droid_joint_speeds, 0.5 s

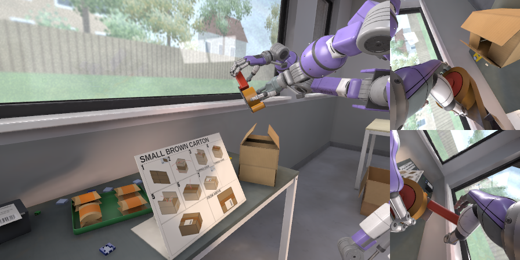R joints 119 53 -63 98 65 -61 0, 636 -206 498, 58 -14 -80, 67 65 37, 75, tips 15 2 124, 21 91 125, 4 92 126, -12 91 122. L joints 147 16 -116 103 46 -28 5, 581 -111 404, 89 -4 -45, 12 98 14, 96, tips 16 4 124, 22 -113 117, 4 -111 123, -12 -109 121. Torso joints 440. Base. Camera 693 877 477, 14 -97 -22, -99 -15 2

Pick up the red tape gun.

[-0.12, -0.07, -0.05, -0.17, -0.08, 0.09, -0.06, 0.22, 0.000, 0.000, 0.000, 0.000, 0.000, 0.000, 0.000, 0.000, 0.000, 0.000, 0.000, 0.000, 0.00, 0.00, 0.00, 0.00, 0.00, 0.00, 0.00, 0.10, 0.000, 0.000, 0.000, 0.000, 0.000, 0.000, 0.000, 0.000, 0.000, 0.000, 0.000, 0.000, 0.000, 0.000, 0.000, 0.000]
